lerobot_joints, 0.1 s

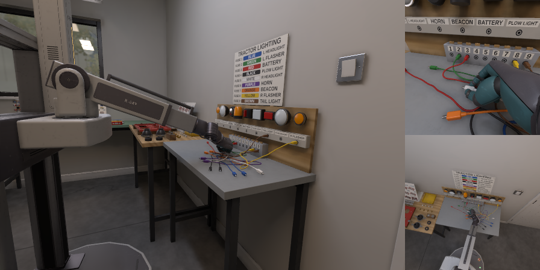R joints -8 70 109 58 -34 -26, 707 224 793, 1 62 -78, 99 10 10, 0, tips 18 40 121, 17 61 122, 6 35 85, -8 31 76, -18 32 68. Torso joints 634. Base. Camera 334 -853 1074, 23 96 -17, 97 -23 2
{"j1.pos": -7.8, "j2.pos": 69.7, "j3.pos": 108.7, "j4.pos": 58.1, "j5.pos": -33.9, "j6.pos": -26.4, "grip.pos": 0, "thumb_x.pos": 18.3, "thumb_y.pos": 40.4, "thumb_z.pos": 121.3, "index_x.pos": 16.5, "index_y.pos": 61.4, "index_z.pos": 122.1, "middle_x.pos": 6.1, "middle_y.pos": 35.2, "middle_z.pos": 84.5, "ring_x.pos": -8.4, "ring_y.pos": 30.5, "ring_z.pos": 76.0, "little_x.pos": -17.8, "little_y.pos": 31.7, "little_z.pos": 67.8, "t1.pos": 633.6, "forward.pos": 0.0, "left.pos": 0.0, "turn_left.pos": 0.0}

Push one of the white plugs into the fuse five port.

{"j1.pos": -7.8, "j2.pos": 69.6, "j3.pos": 108.9, "j4.pos": 58.1, "j5.pos": -33.8, "j6.pos": -26.5, "grip.pos": 0, "thumb_x.pos": 20.3, "thumb_y.pos": 72.4, "thumb_z.pos": 102.3, "index_x.pos": 22.3, "index_y.pos": 26.6, "index_z.pos": 106.0, "middle_x.pos": 6.1, "middle_y.pos": 33.2, "middle_z.pos": 80.5, "ring_x.pos": -8.4, "ring_y.pos": 29.5, "ring_z.pos": 72.0, "little_x.pos": -15.8, "little_y.pos": 30.7, "little_z.pos": 63.8, "t1.pos": 633.5, "forward.pos": 0.0, "left.pos": 0.0, "turn_left.pos": 0.0}
